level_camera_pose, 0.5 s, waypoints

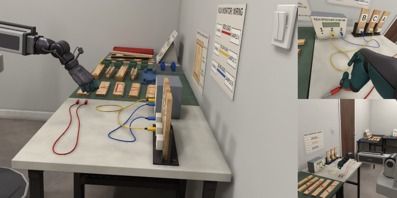R -237 390 1422, 20 89 42, 76 13 -64, 7, tips 18 29 104, 18 67 106, 6 36 86, -8 32 78, -18 32 70. Base. Camera 467, 2 28 96, 100 -6 0
R441598606520589542576513436007t500500500i500500500m500500500r500500500l500500500 B500500500

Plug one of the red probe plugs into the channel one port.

R430603603494584554599512493007t499499501
